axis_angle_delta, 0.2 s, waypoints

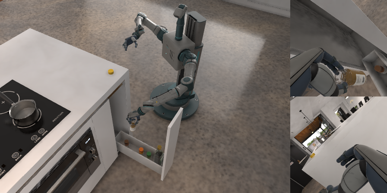R 479 -42 881, 30 94 -14, 95 -30 -1, 62, tips 15 9 122, 22 85 123, 4 86 123, -12 86 119, -28 88 105. L 693 400 541, 24 21 -95, -67 75 0, 27, tips 15 -24 122, 24 -66 123, 7 -65 123, -8 -28 65, -17 -31 56. Camera 1124 1374 2006, -32 -59 -74, -88 48 1

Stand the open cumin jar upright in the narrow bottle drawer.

right position: 0.0 0.0 -2.1; rotation: 0.85 -0.52 0.03 0.1; gripper: 6.2; thumb: 0.0 -0.1 0.1; index: 0.0 0.0 0.0; middle: 0.0 0.0 0.0; ring: 0.0 0.0 0.0; little: 0.0 0.0 0.0
left position: 0.0 0.0 -2.0; gripper: 1.2; thumb: 0.1 -1.1 -0.2; index: -0.1 0.7 -0.2; middle: 0.0 0.6 -0.2; ring: 0.0 0.0 -0.2; little: 0.0 0.0 0.1
